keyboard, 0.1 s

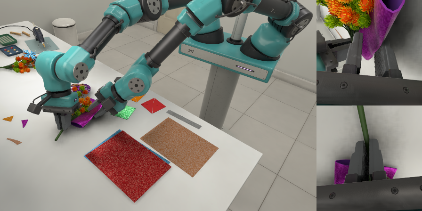R -270 517 529, 4 96 -28, -99 7 12, 6. L -184 509 598, -77 64 -6, 63 74 -21, 21. Camera 1286, 4 62 78, 100 -6 0

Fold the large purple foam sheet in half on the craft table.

R> x1 L> d3 r3 s2 z31
